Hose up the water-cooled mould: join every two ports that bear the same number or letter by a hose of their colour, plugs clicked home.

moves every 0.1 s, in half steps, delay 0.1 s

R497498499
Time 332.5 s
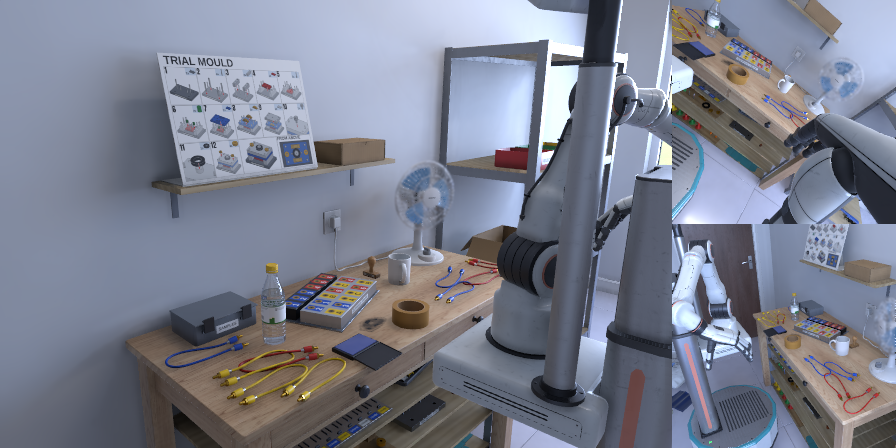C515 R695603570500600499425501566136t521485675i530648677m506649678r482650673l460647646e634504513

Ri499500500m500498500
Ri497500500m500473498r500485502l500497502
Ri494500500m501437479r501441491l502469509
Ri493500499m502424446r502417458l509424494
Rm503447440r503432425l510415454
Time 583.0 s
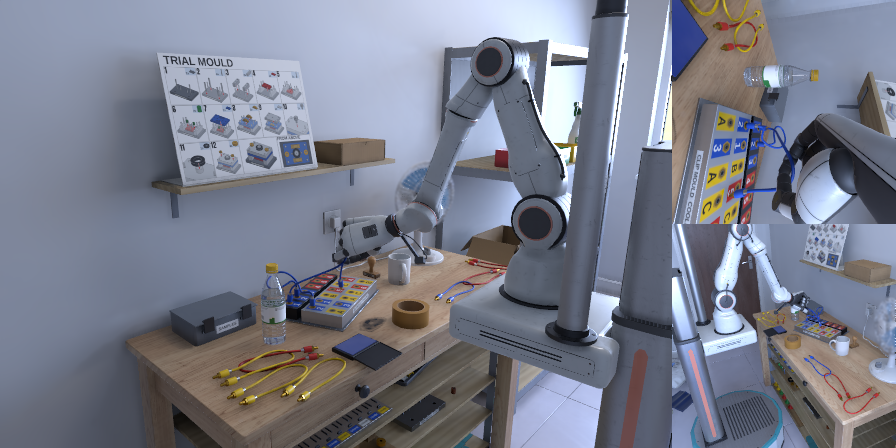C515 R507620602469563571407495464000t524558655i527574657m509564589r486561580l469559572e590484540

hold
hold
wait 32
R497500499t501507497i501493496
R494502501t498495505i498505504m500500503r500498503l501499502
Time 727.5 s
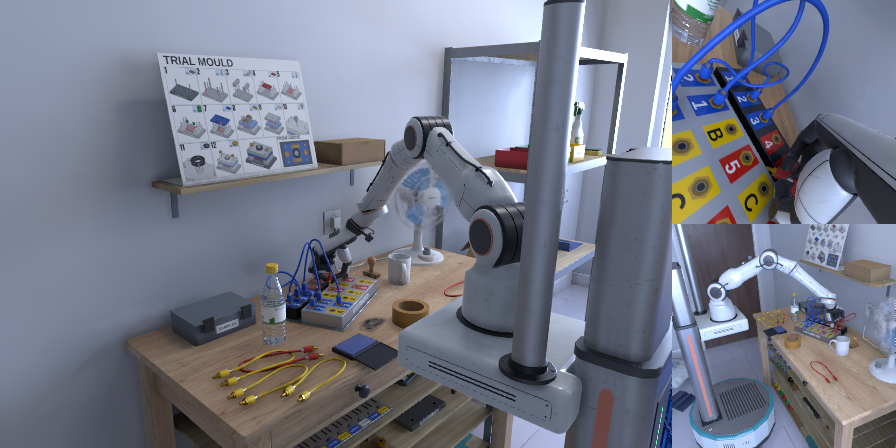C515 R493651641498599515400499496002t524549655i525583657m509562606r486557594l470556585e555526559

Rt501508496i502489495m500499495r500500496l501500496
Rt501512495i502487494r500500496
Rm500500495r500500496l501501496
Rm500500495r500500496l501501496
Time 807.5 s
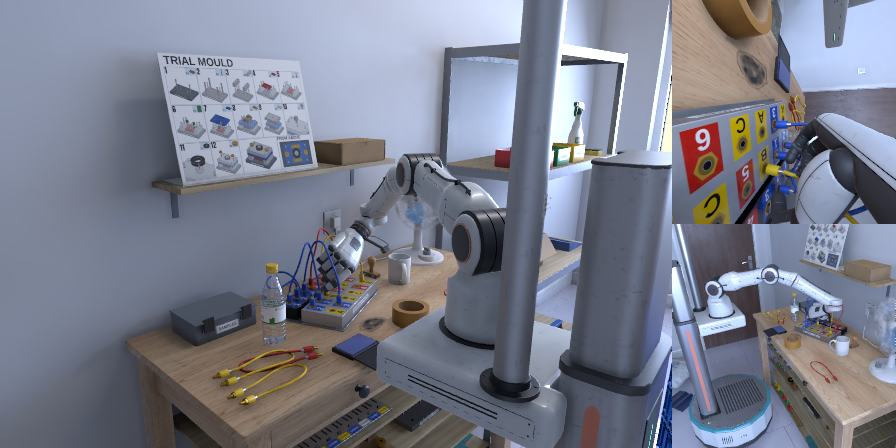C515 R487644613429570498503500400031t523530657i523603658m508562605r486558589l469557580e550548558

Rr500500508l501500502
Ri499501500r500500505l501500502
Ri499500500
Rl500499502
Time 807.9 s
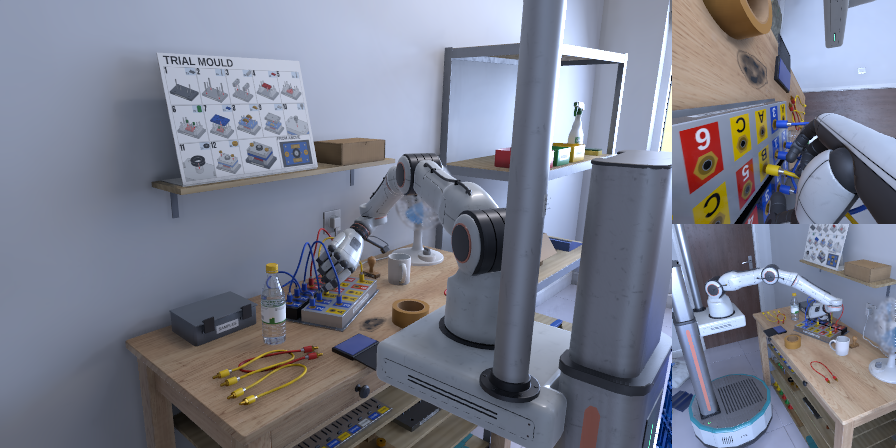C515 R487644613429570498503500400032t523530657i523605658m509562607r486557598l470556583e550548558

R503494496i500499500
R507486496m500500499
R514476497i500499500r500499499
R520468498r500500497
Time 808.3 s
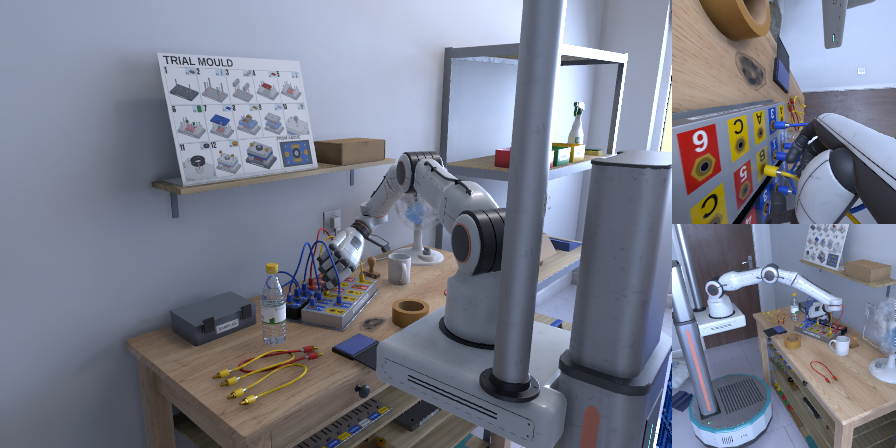C515 R488643613429570498503500400031t523530657i523603658m509562606r486557599l469555584e551547558

R527458499l501500500
R533448498r500500497
R543434499r500500497
R554422498
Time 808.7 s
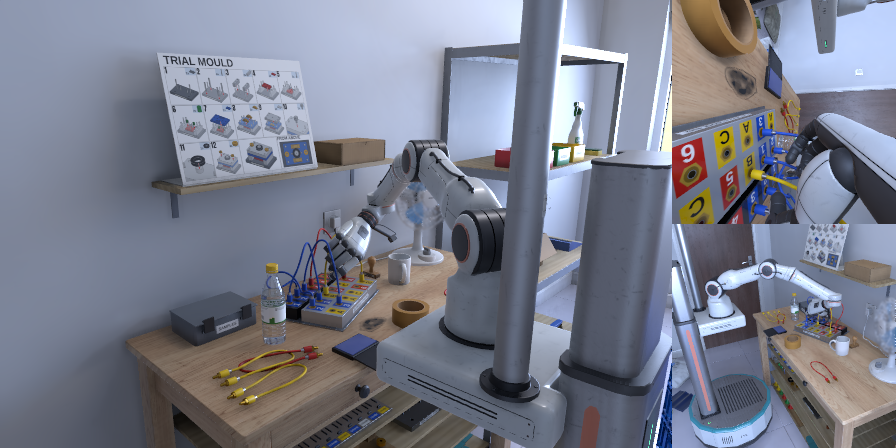C515 R494633613429570499502501400031t523530657i523603658m509562606r486557596l470555584e554540556

R559416499
R561414498
R561414498i500499500
R561414498
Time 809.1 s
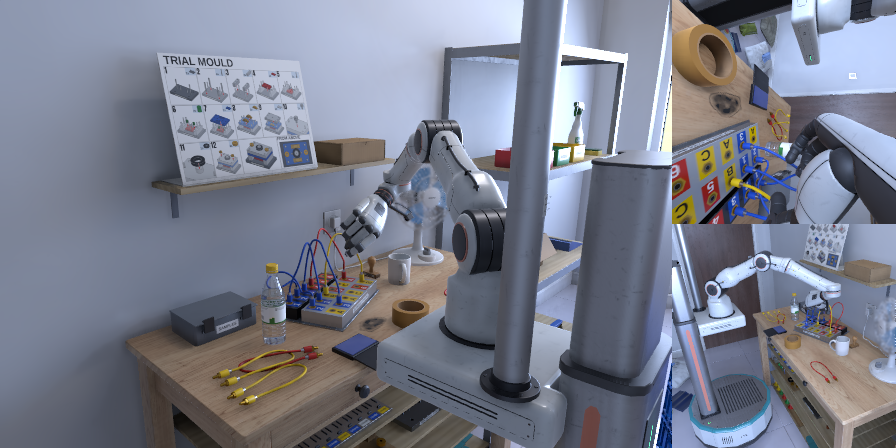C515 R507615614429570499502501400031t523530657i523603658m509562606r486557594l470555584e560528553

R559418499
R555424500
R540444498
R520474498
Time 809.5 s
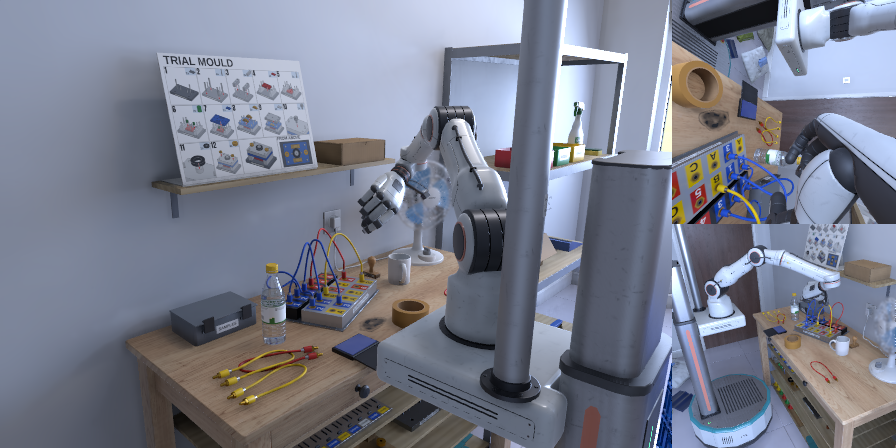C515 R520598614429571499502501400030t523530657i523602658m509562606r486557594l470555584e566520549

hold
hold
hold
hold
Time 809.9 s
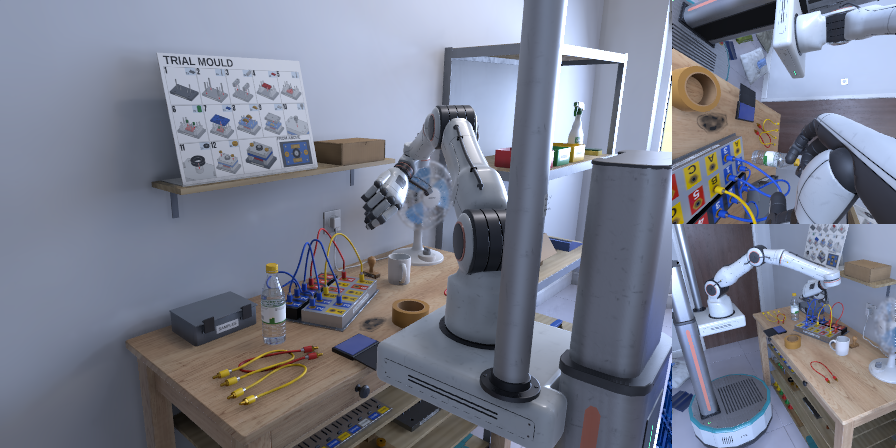C515 R521596614429571498503500400030t523530657i523602658m509562606r486557594l470555584e567519549

R512498500498510513500t500503498i500498498
R521498505495520523500t501509498i501492499
R526498506490524528500t500502500i500499500
R522498506489524526500t500507497i501493497m500500497r500501498l500500499
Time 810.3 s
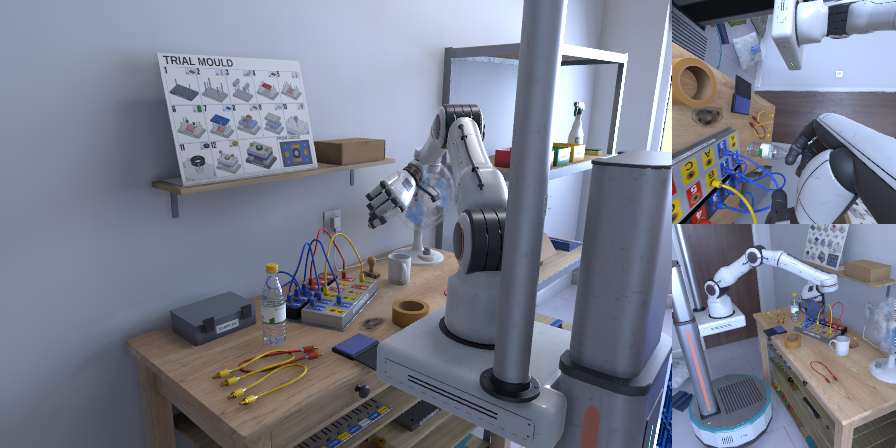C515 R523596615422562504493497400022t524536655i524597657m509562606r486557594l470555584e571519549

R522500506487524523500t500497499i501497499m500500499r500501500l500500501
R521500505485526522500t501503500i501495500m500500501l500500501
R520500503485526522500t501503501i500497501r500500501
R518500504484528520500m500500501
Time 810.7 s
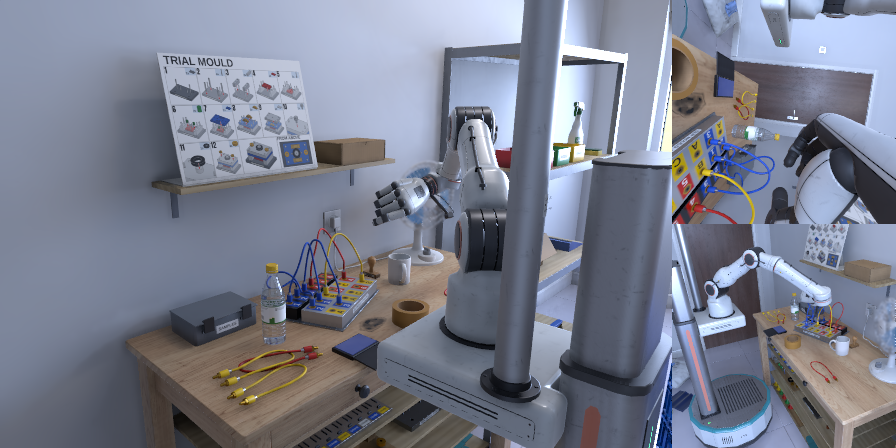C515 R527596618414549514475484404019t524537655i525593656m509562605r486557594l470555585e578520549

R515498503484528520500t500504500
R517500502484526520500t500507497i501491497m500500498r500500498l501500498
R517500502483526519500t501517493i503482492m500499495r500500496l501500496
R517500502483526519500t500499500i500499500m500500501r500499500l501500500
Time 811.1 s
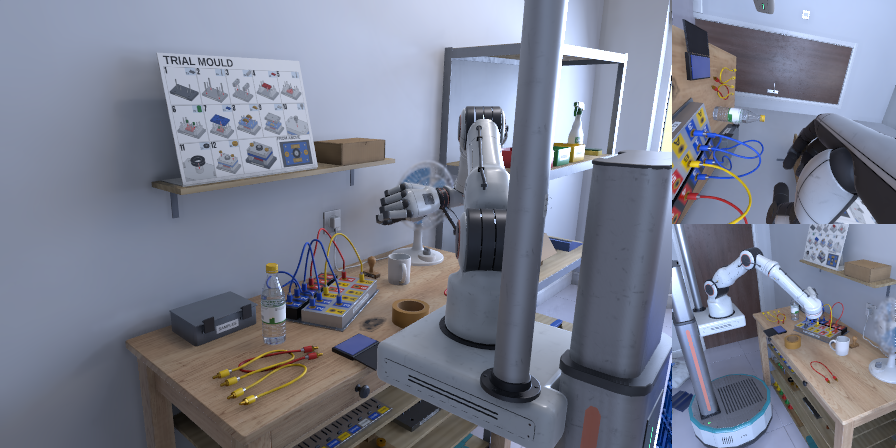C515 R531595620411538527460467415008t524545653i525586655m509562604r486557593l470556584e584520548

R515498503485526518500t500494503i499509504r500500502l500500502
R515500503482526517500i498511505m500501503
R517500502482528517500
R518500504483528519500
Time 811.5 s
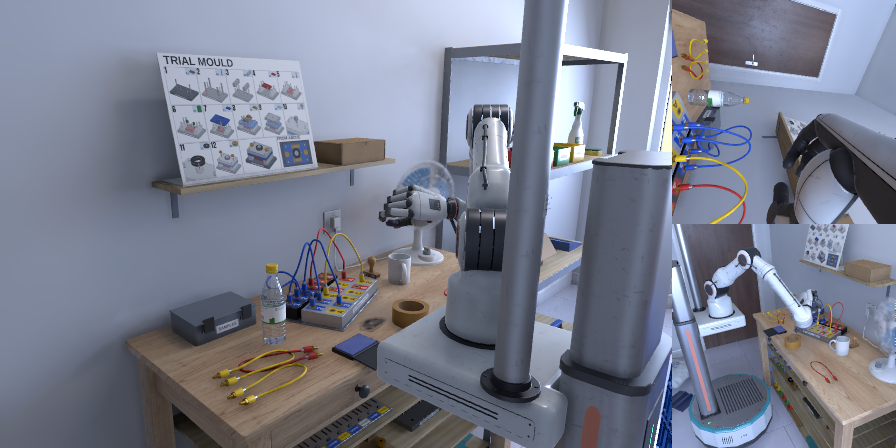C515 R534595621414531540449450430012t524543655i525590657m509562606r486557594l470555585e588519547

R518500504485528518500
R518500504485528518500
R517500502485528518500
R517500502485528518500
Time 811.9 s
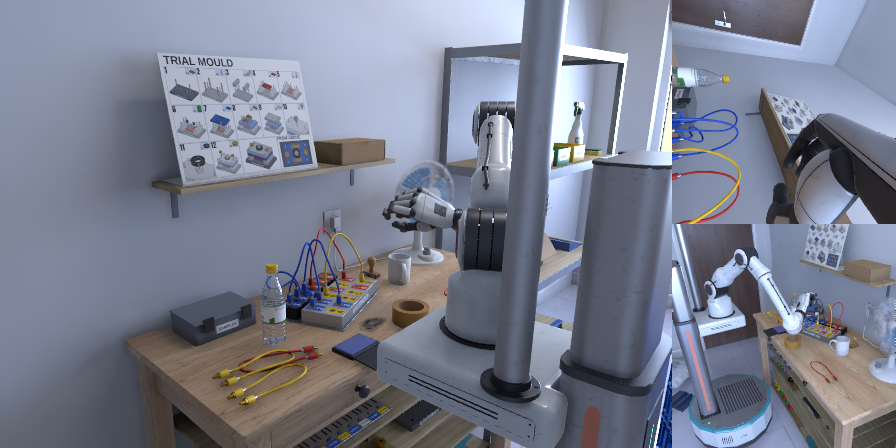C515 R539595624420526555444435449013t524542655i525591657m509562605r486557594l470556585e591517545

R518500504485528518500
R518500504484528516500
R518500504485528515500
R518498504485530515500
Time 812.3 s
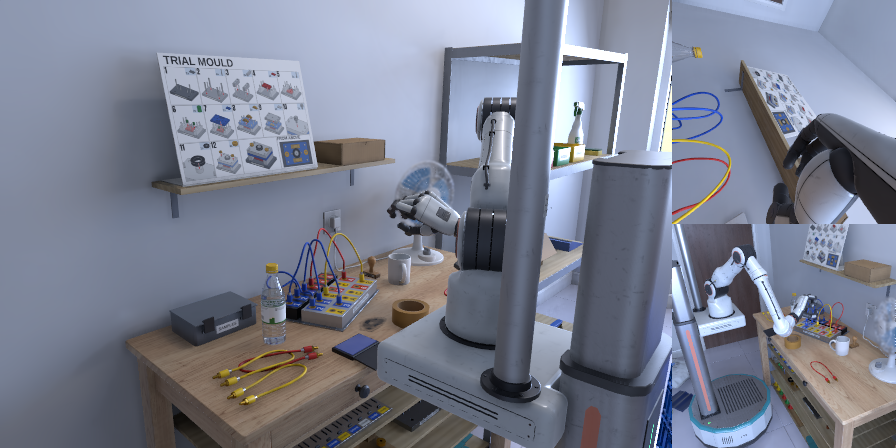C515 R543595626431524568444422471013t524542655i525591657m509562605r486557594l470556585e592515543

R521498505485532515500
R521498505485530515500
R522500506484530513500
R522500506486532512500
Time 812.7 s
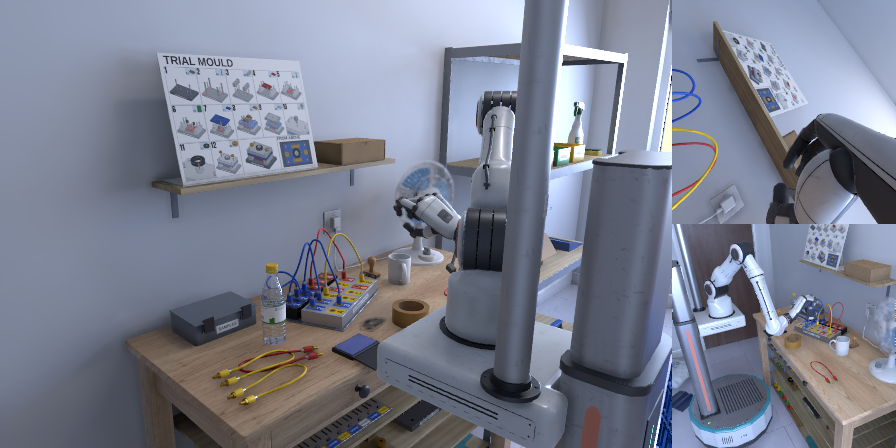C515 R549595628445526579449414493013t524542655i525591657m509562605r486557594l470556585e592512540

R522498506488532511500
R524498507488534511500
R525498509488534511500
R524498507488534511500
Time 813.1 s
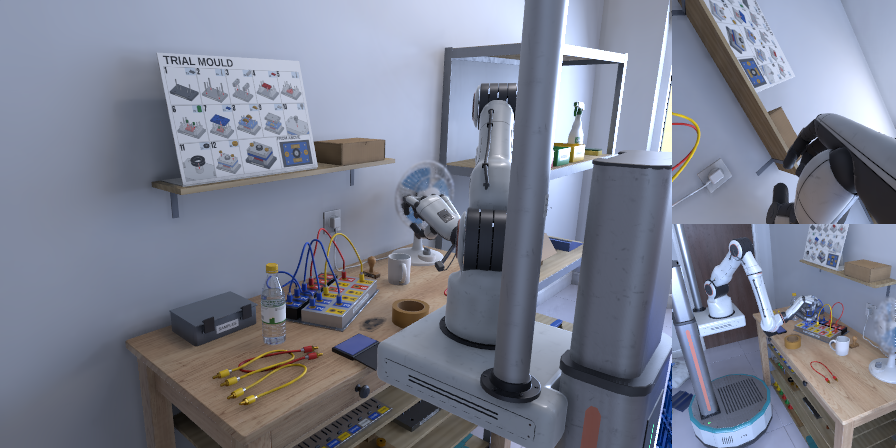C515 R555595631463531588458410514013t524542655i525591657m509562605r486557594l470556585e589507538

R527498508489534509500
R528498510490534508500
R531498510491536509500
R529498511492536511500
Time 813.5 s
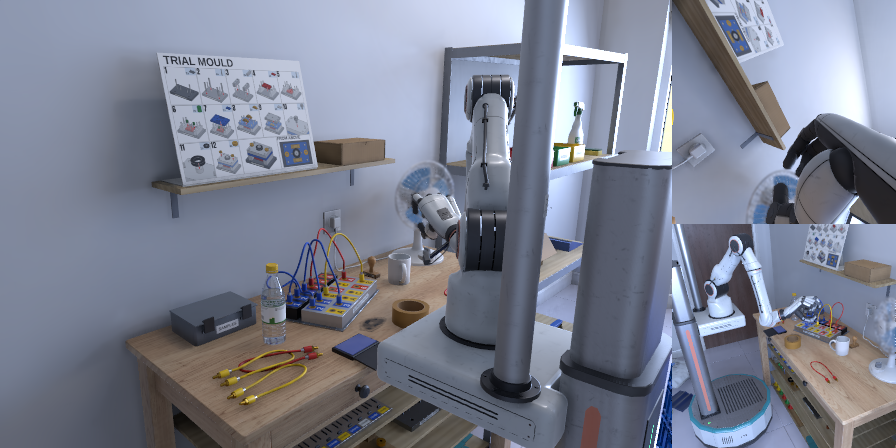C515 R564596634486537592473409533013t524542655i525591657m509562605r486557594l470556585e581502534

R529496511492536511500
R532498512492536511500
R532498512494536510500
R532498512497536511500
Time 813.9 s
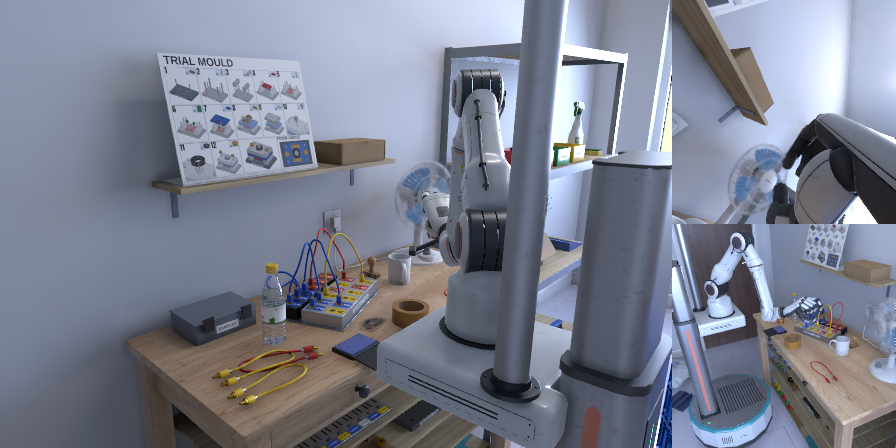C515 R571596636505542591489410542013t524542655i525591657m509562605r486557594l470556585e576500533

R532498512498536513500
R531498515499536514500
R530498513499534514500
R528498514500534516500
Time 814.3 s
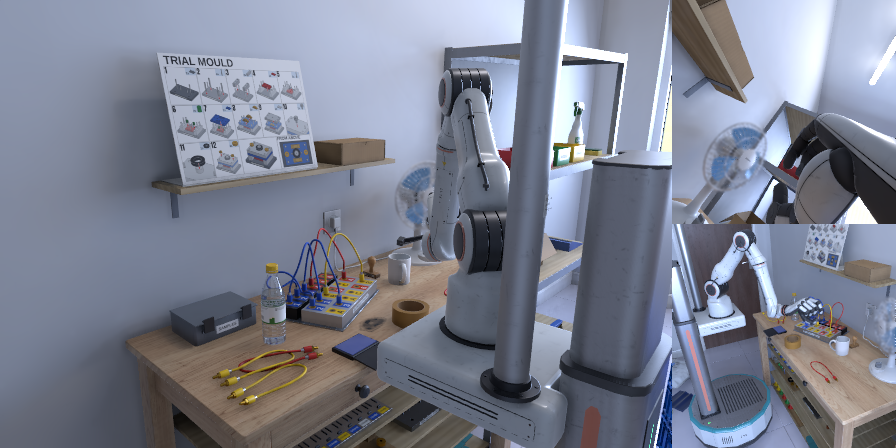C515 R580596639523545586510411544013t524542655i525591657m509562605r486557594l470556585e569500532

R528496514501534518500
R526496513502532517500
R527498512503532519500
R525498512503530519500
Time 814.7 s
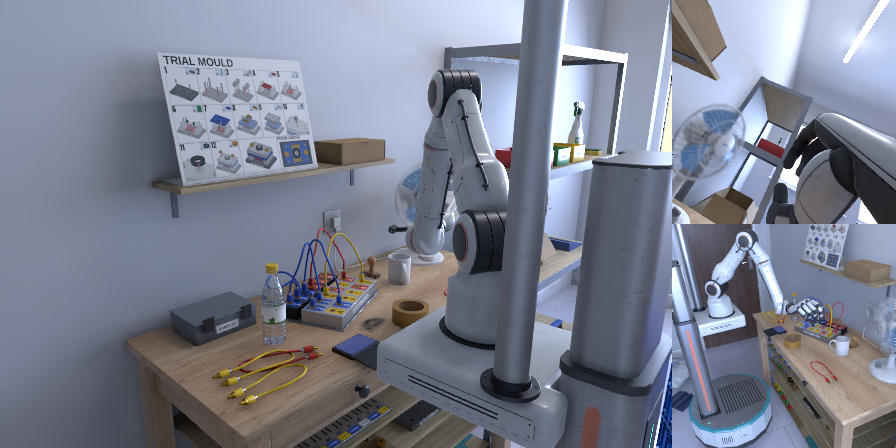C515 R587597642537549579532413538013t524542655i525591657m509562605r486557594l470556585e564500533

R513496507504518511500
hold
R500498500500502500500
R500498500
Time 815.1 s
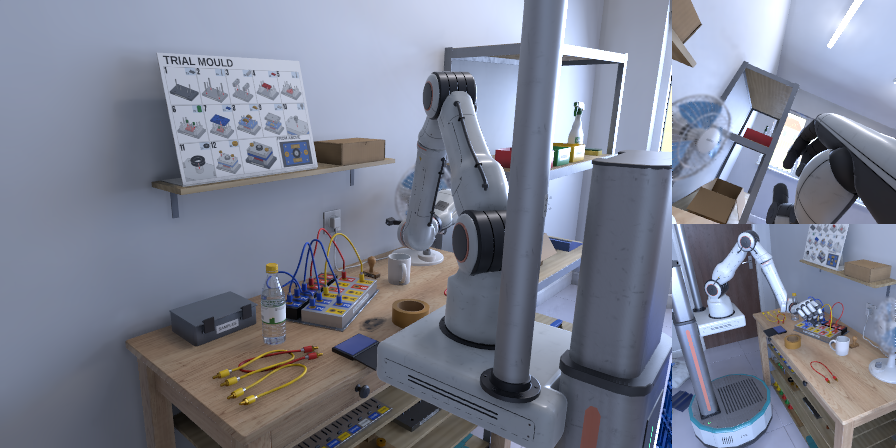C515 R590596643542550576543416532013t524542655i525591657m509562605r486557594l470556585e561502533

hold
R502498499501502502500
R511498503503512510500
R520498507505522518500
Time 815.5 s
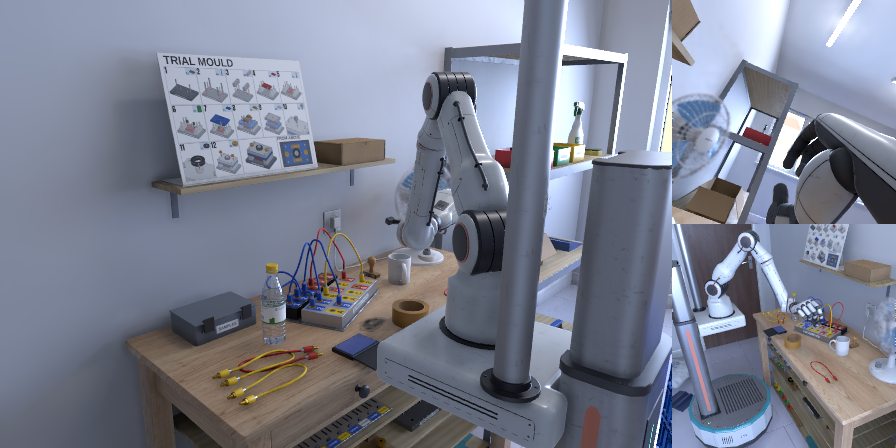C515 R591597643543551575545416531013t524542655i525591657m509562605r486557594l470556585e561502533

R524498510507526521500
R524498510508528523500
R524498510507528526500
R523498508507528526500
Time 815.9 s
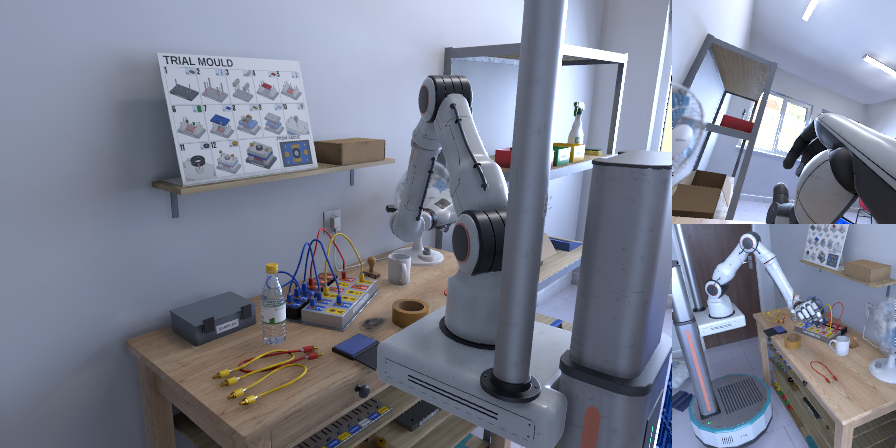C515 R596597645548555569563424516013t524542655i525591657m509562605r486557594l470556585e559503535

R523500508509526525500
R521502509509524525500
R521502509509524525500
R523502508510526526500
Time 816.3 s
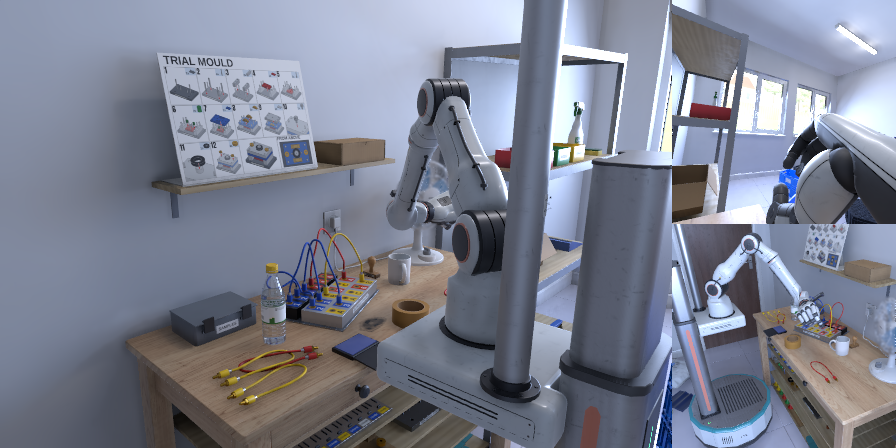C515 R601598647550560563578438497013t524542655i525591657m509562605r486557594l470556585e559505536

R522506506510524526500
R522508506510524526500
R520510507508522527500
R519512510508522527500
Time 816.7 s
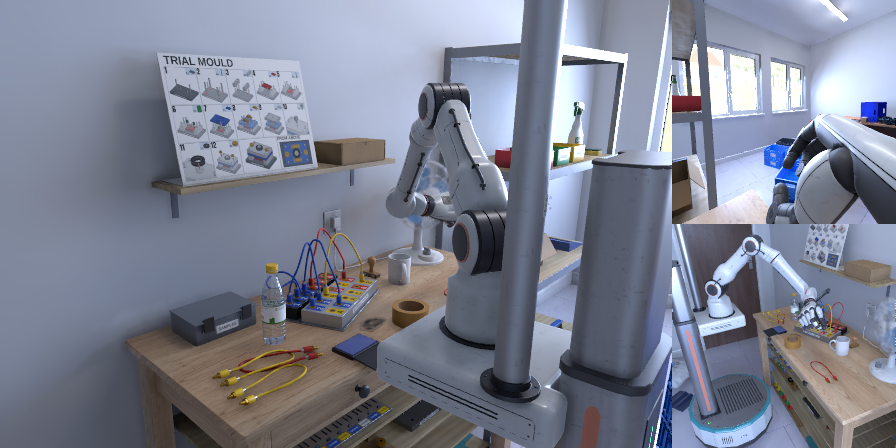C515 R606600649548565559587456477013t524542655i525591657m509562605r486557594l470556585e560507539

R521514509511522528500
R522516506511522528500
R520518507510522526500
R520522507510522526500
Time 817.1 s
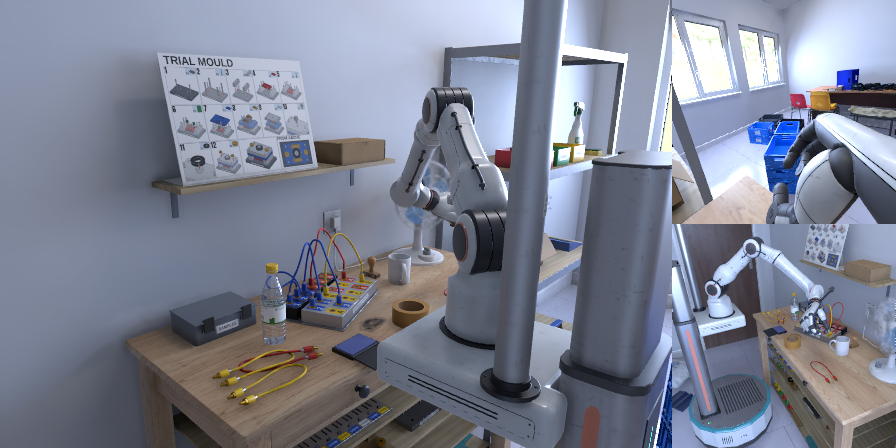C515 R610604651544570556589477460013t524542655i525591657m509562605r486557594l470556585e562510541

R520526507510524526500
R520528507510522526500
R520536507508522527500
R522542506506522528500
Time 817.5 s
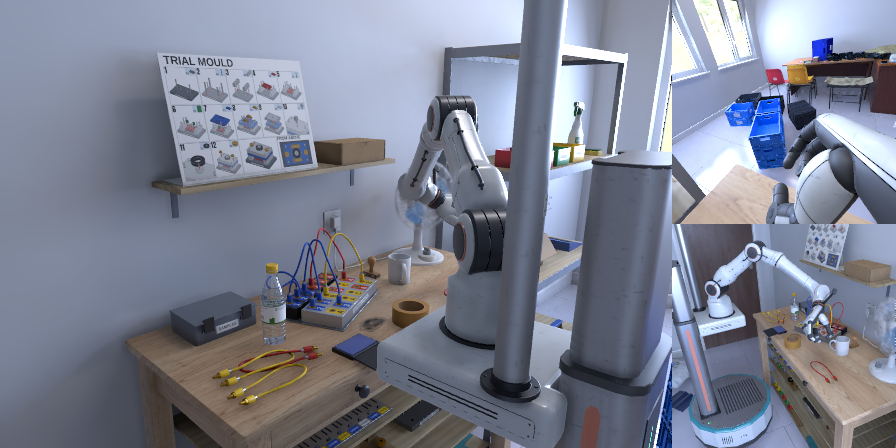C515 R615612653539574555582498443013t524542655i525591657m509562605r486557594l470556585e566514545

R522556506506522528500
R523570508504522528500
R519582506501518522500
R514590504501512518500
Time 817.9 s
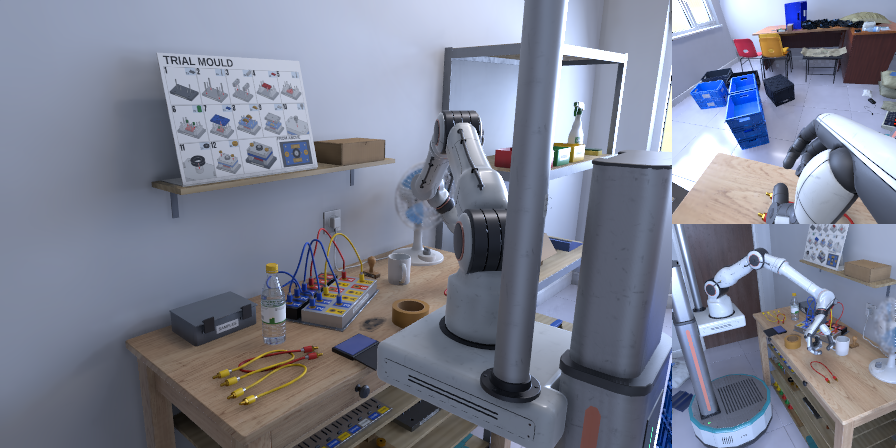C515 R619626655533580551569517430013t524542655i525591657m509562605r486557594l470556585e571523551

R507584501500504512500
R502570499
R501554497500500500500
R501540497
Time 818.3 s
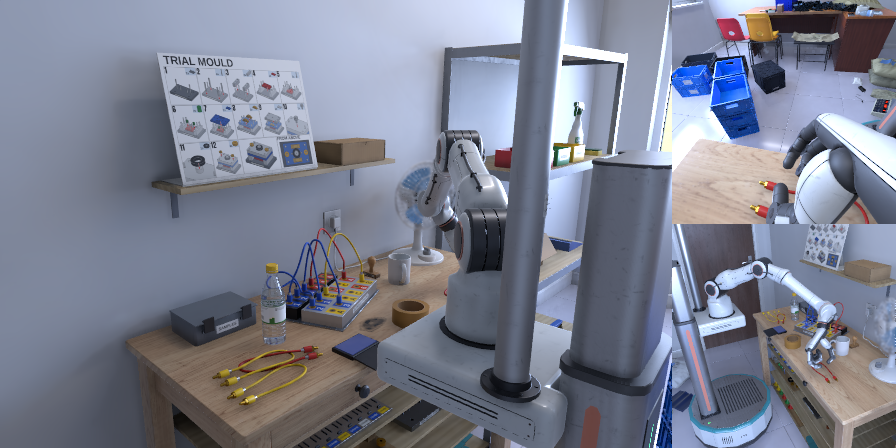C515 R620644656529582549565521427013t524542655i525591657m509562605r486557594l470556585e574534556

R499520498
hold
hold
hold
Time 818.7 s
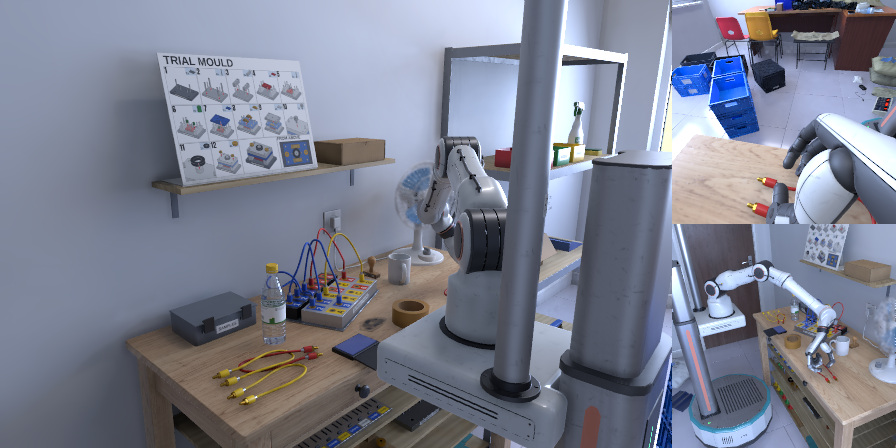C515 R620648656530582549565521427013t524542655i525591657m509562605r486557594l470556585e573538558

R508514507499498503500
R517530518
R518538520499498503500
R512534518498498501500
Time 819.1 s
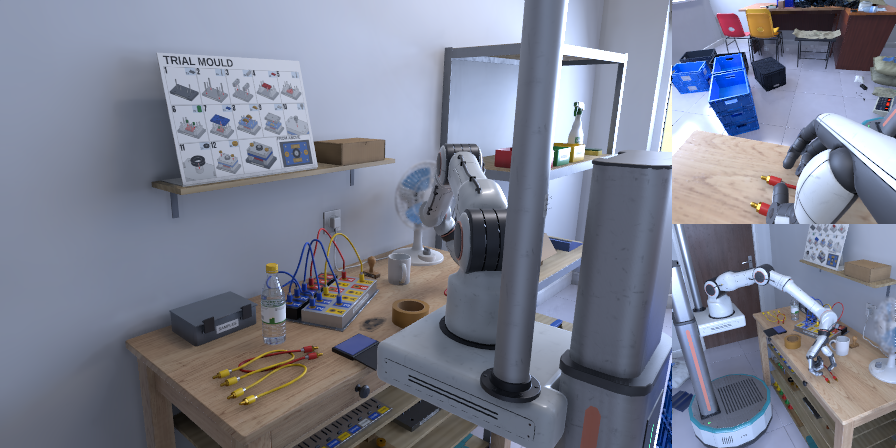C515 R623654659528583548565521427013t524542655i525591657m509562605r486557594l470556585e575545560

R509530511
R506526506
R504518503501500502500
R503512501
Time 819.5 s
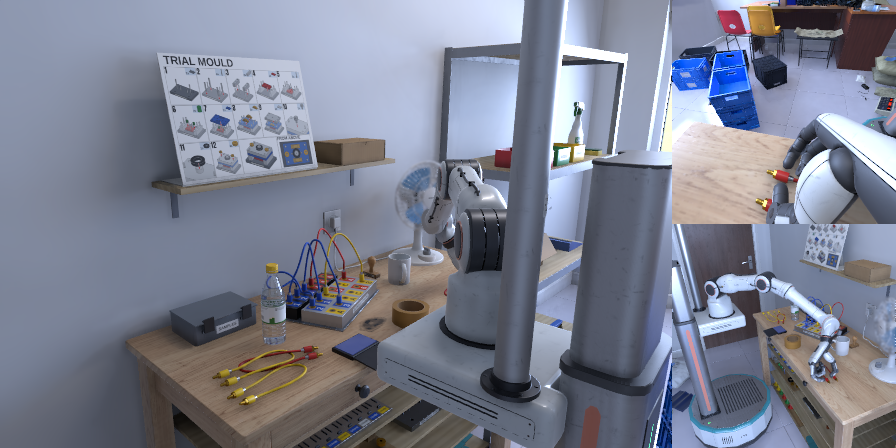C515 R624660661527584548566520427013t524542655i525591657m509562605r486557594l470556585e576552561

R504506495500500500500
R507504492499502498500
R510504490495506496500i499502501
R509506488494508494500
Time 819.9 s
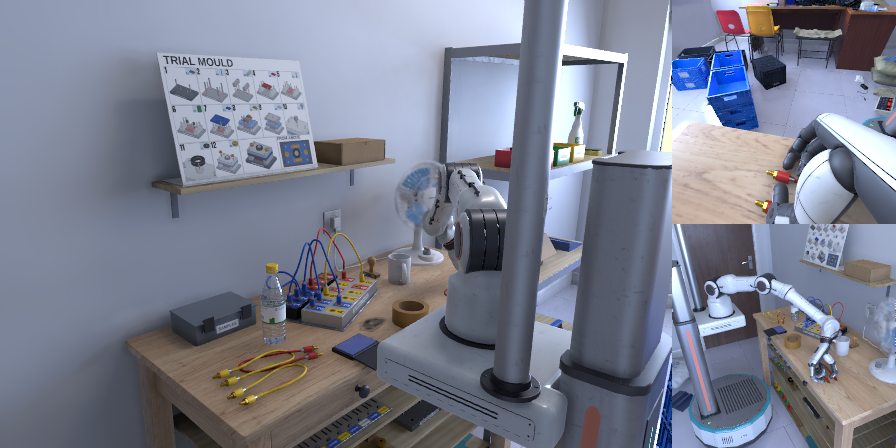C515 R625661660528584546565519426012t524542655i525589655m509562605r486557594l470556585e576554561

R506504490i499504502
R503504494499502498500
R502504495i499505502
Ri499505502
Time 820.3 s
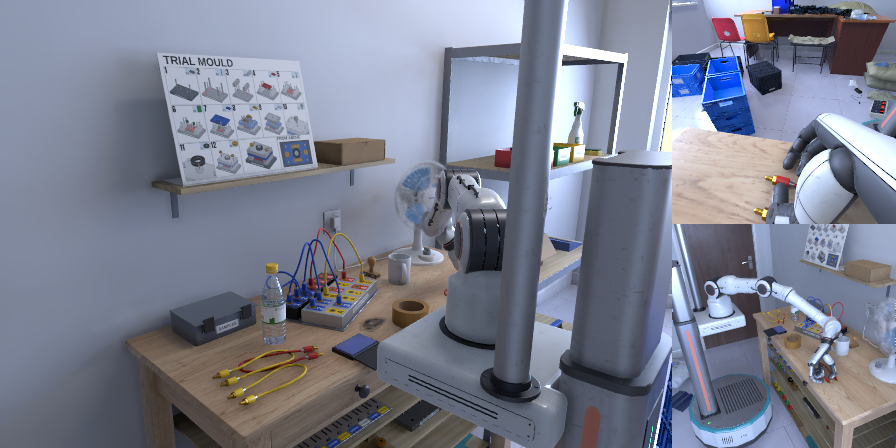C515 R627661659532584543563515424012t524542655i525589655m509562605r486557594l470556585e576559562

Rt500504500i500500502
R496502500t500506500i500497502
R493502504i500497501
R493502504t500498500i500496500
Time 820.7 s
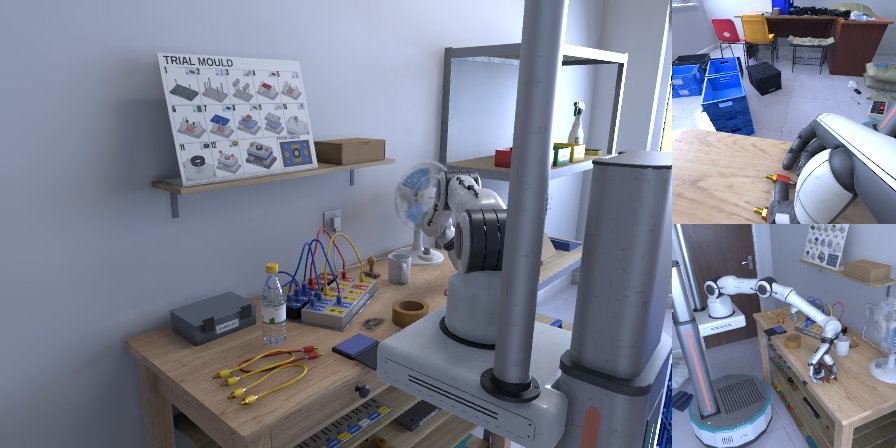C515 R626661660532584543563515424007t525546655i525587657m509562605r486557594l470556585e576559562

Ri500495500
hold
Ri501496501
Ri501496501
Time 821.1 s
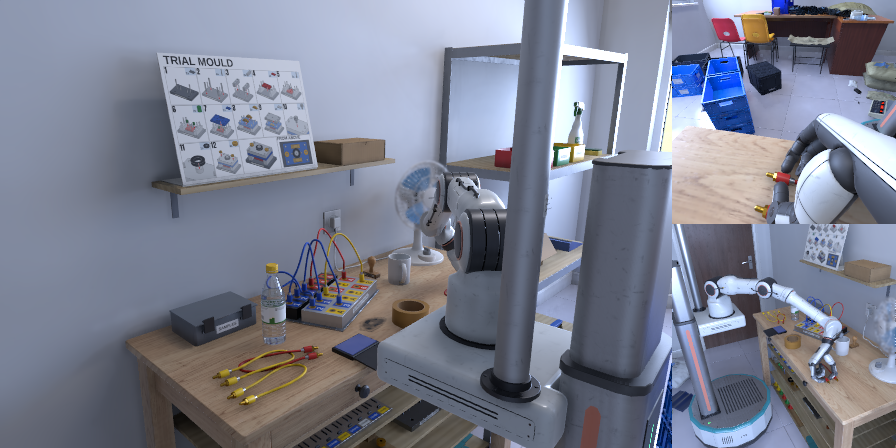C515 R626662660532584543563515424007t525544655i526582656m509562605r486557594l470556585e576560562

Ri500496500
R499500498i500495500
Ri500495500
Ri501495500
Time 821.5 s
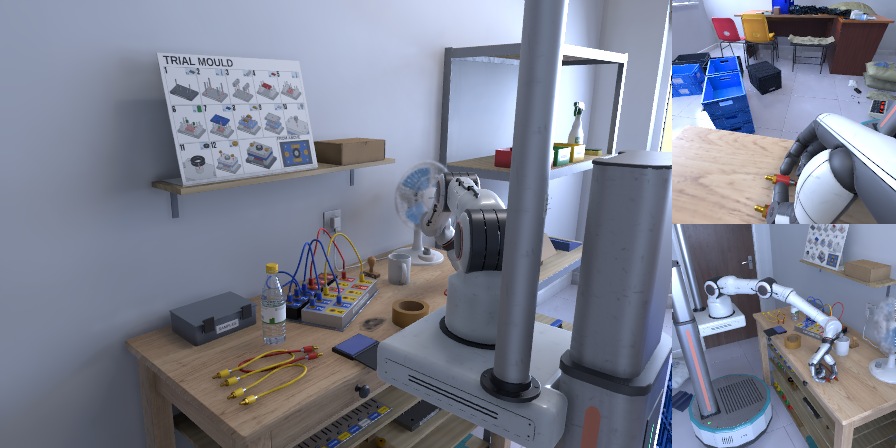C515 R626662660532584543563515424005t525543655i526577657m509562605r486557594l470556585e576560562

Rt500505499i500498499
Rt500511497i501494496m500500497r500500497l500500497
R499498498t501515495i502490494m500499495r500500496l501500496
R499490498t501515494i502488493r500500496l501501496
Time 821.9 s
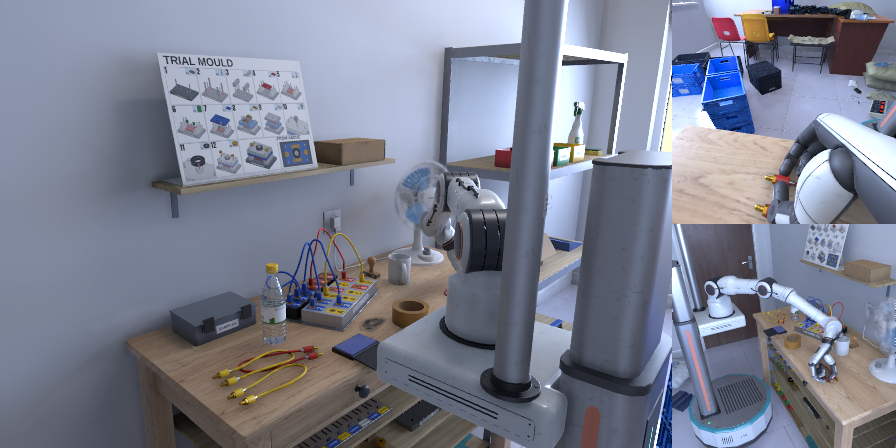C515 R626662660532584543563515424002t525545655i526575657m509562604r486557592l470556583e576560562

R499480498t501513495i502489494m500500495r500500496l501501496
R499470498t500509497i501493496m500500495r500500496l501501496
R501468497t500508497i501494497m500500496r500501496
R501478497m500500496r500501496l500501497
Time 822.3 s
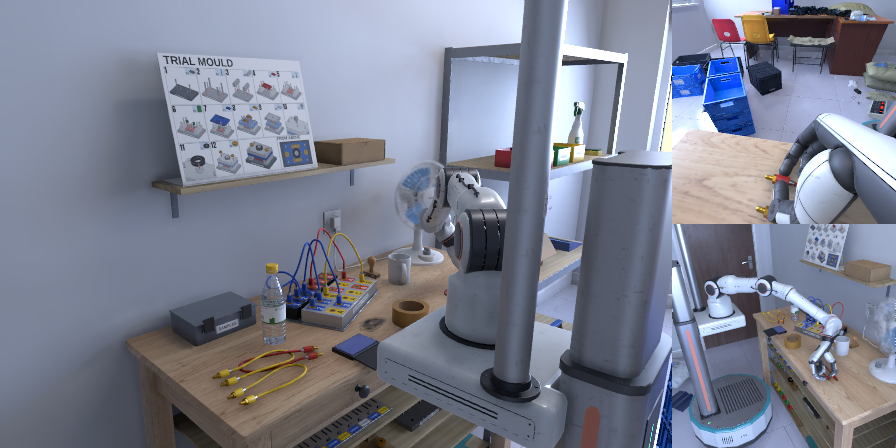C515 R625658660532584544563516424001t525546655i526575657m510562597r486557587l470557578e576557562

Rm500500496r499501496l500501497
Rm500500496r499501496l500501497
Rm500501496r499501497l500501497
R503498496500498500500
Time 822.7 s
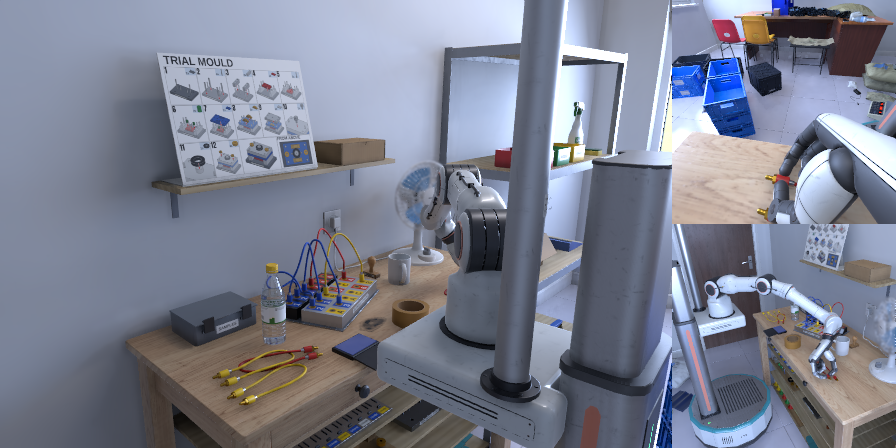C515 R626656660532584543563516424001t524546655i526575658m510562592r486558582l469558574e576556562

R509498491495486496500m499502498r500502498l500501498
R516498484491474491500
R519500480490470490500i502493496r500502499
R521504479490470490500t501510496i502492495
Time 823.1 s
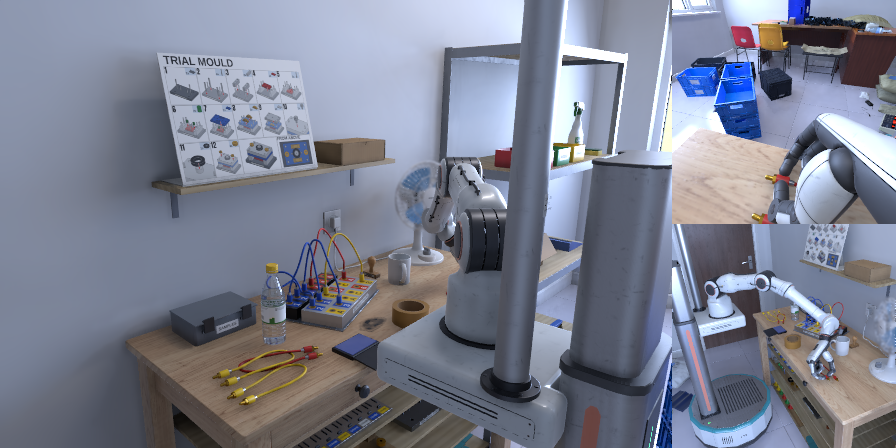C515 R628656658530585543573509432002t524546655i526575658m509564589r486560580l469559572e576551561

R517510481491472491500t501511496i502491495
R515516482492476493500t501512495i501489494
R509516488495484496500t501513494i502488493
R504516495t501514494i502487492
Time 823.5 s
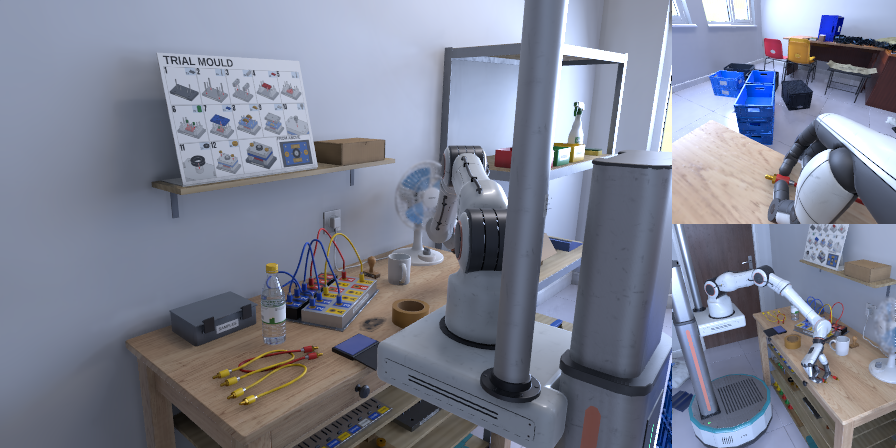C515 R631660655526587543585501447002t525546655i526575658m509564589r486561580l469559572e577544559

hold
R499500498499500498500t501512495i502489494m500500499
Rt501511495i502490494
Rt500507497i501493496r499501499
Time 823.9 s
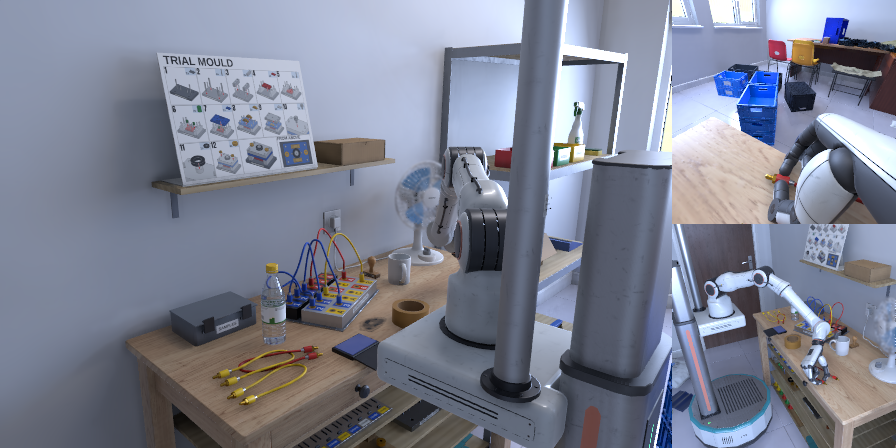C515 R631661655526587543586499449002t525546655i526575658m509564589r486561580l469559572e578544559

Rt500506498i501495497r500501499
Rt500502499i500498499
Rt500499500i500501500r500499500
R501500497i500501500
Rt500498500i500502500
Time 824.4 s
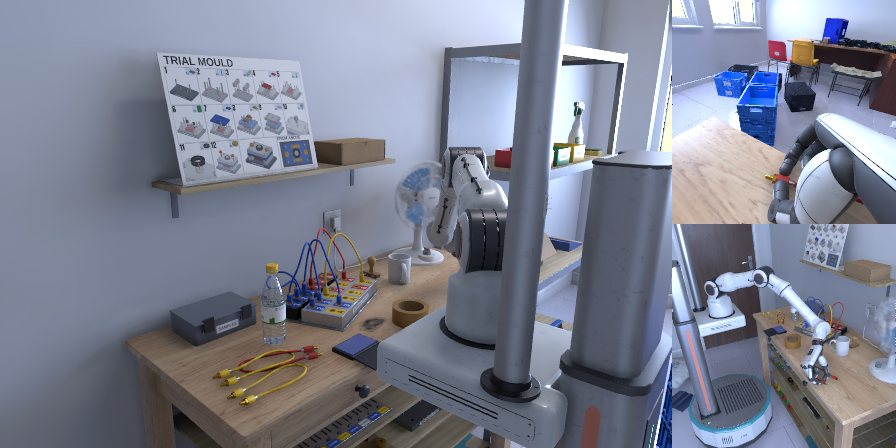C515 R631661655526587543586499449003t525546655i526576658m509564588r486561579l469559572e578545559

Rt500497500i500502500
Rt500494500i499507500m500500503r500500502l500499502
Rt499491500i498516499m500499508r500498506l500499504
Rt499495499i498512499m500499508r500499505l502496506
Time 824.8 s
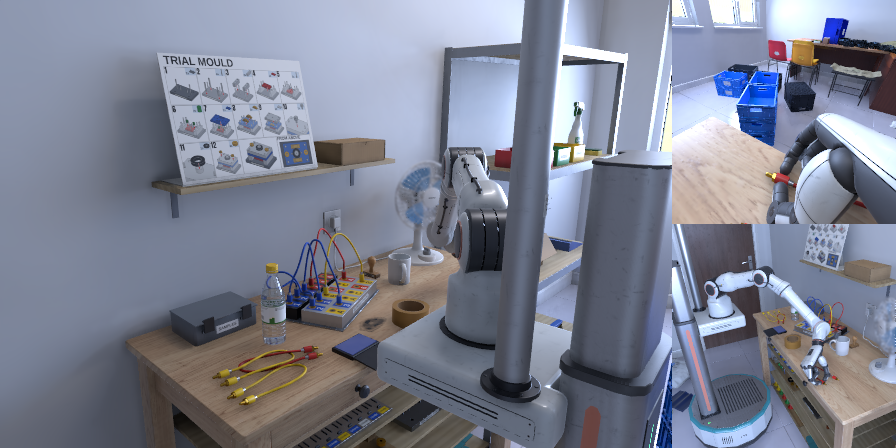C515 R632662655526587543586499449008t525542655i526580658m509564589r486560580l469559572e578545559

Rt500500499i499506499m500500509r500498509l501498507
Rt500504500m500500508l500499503
Rt500505500m500499507r500499507l500500502
R499498498502498499500i500499500r500500503l501500502
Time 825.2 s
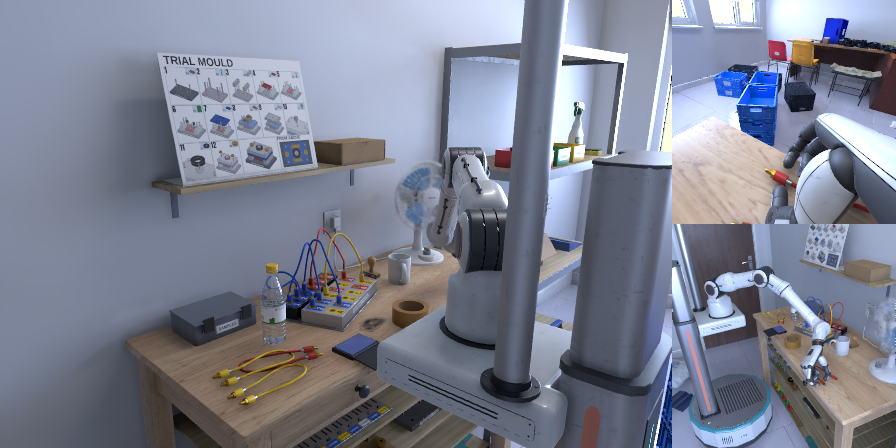C515 R632662655526587543586499449017t524539655i524592657m509563601r486557590l469556580e578545559

R493502499507492496500m500500502r500500502
R489506501513488495500r500500501l501500502
R490506499510490497500l500500503
R495502498m500500501
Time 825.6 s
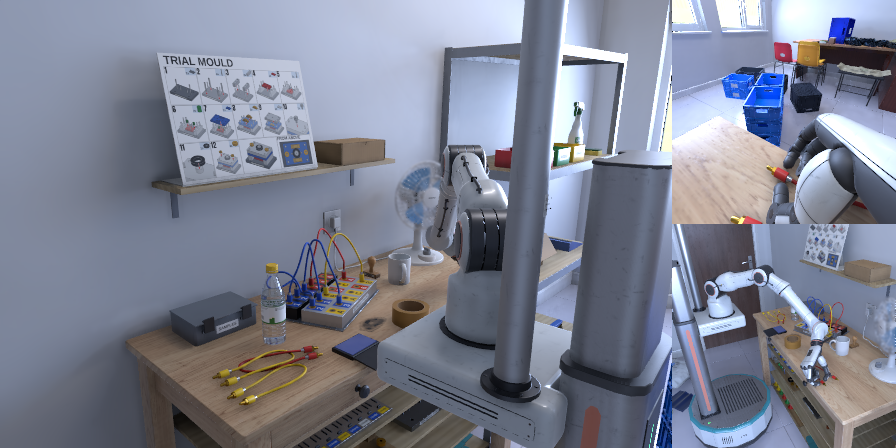C515 R630662656526584548588500453013t524543655i525591656m509562605r486557593l470556582e577543559

hold
hold
hold
R504502500t500504500i500496500
R510502501
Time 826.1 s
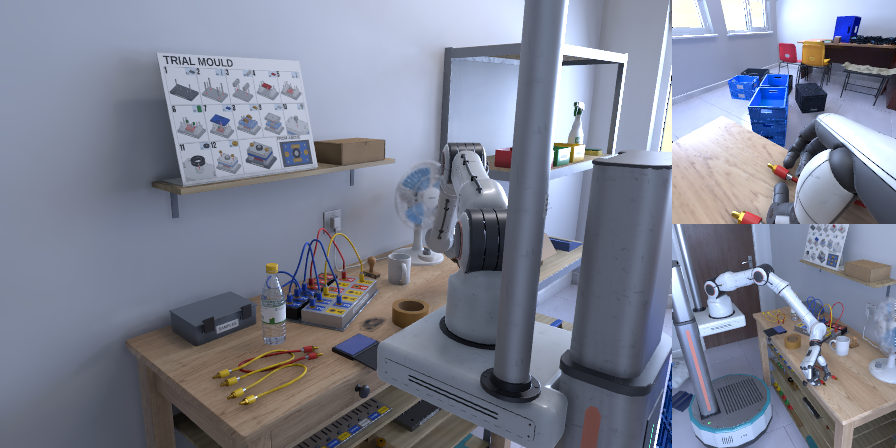C515 R630662656525583550589500455012t524543654i525591656m509562605r486557594l469556584e577542559

Rt500504500i500496501
Ri501496501
Rt500502500i501496501
Rt500503500i501495500
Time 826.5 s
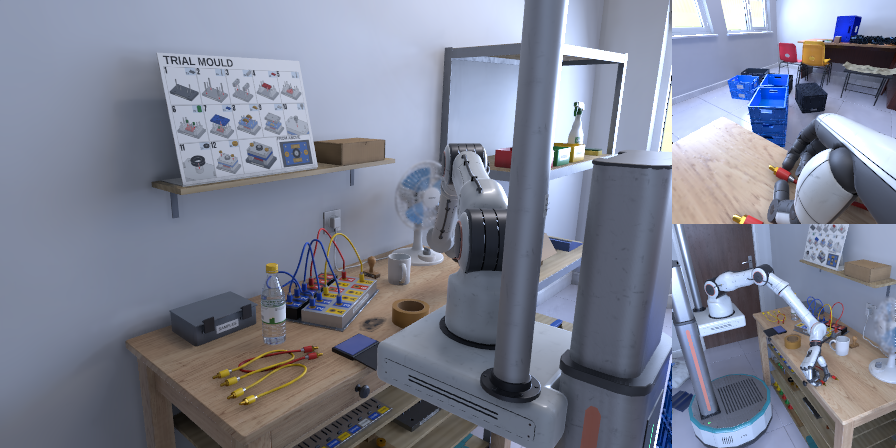C515 R631662656525583550589500455006t525547655i525586656m509562605r486557594l469556584e578542559

Rt500503500i500495500
Rt500499500i499500500
Rt500503498i500496498m500500498r500500498l501500499
Rt500508496i501492495m500499495r500500496l501501496
